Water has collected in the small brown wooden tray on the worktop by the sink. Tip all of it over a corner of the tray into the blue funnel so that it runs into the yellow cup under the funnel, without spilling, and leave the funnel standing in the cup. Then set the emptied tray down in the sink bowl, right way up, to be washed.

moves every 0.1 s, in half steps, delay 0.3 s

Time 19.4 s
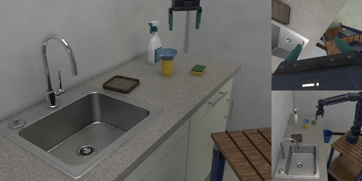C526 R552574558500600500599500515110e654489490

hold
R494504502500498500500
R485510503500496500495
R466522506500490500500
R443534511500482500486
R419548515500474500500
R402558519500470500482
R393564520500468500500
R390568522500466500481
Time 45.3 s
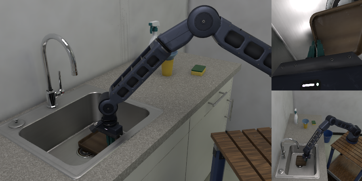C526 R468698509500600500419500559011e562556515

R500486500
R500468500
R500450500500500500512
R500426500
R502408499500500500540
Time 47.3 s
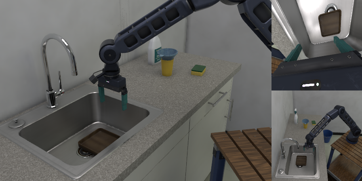C526 R474639504500600500419500559110e586525510

hold
hold
hold
hold
hold
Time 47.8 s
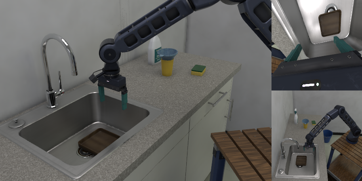C526 R474638504500600500419500559110e586525510

hold
hold
hold
hold
hold
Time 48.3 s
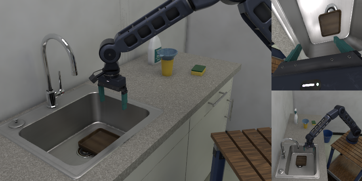C526 R474638504500600500419500559110e586525510

hold
hold
hold
hold
hold
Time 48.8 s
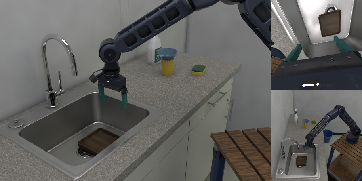C526 R474638504500600500419500559110e586525510

done
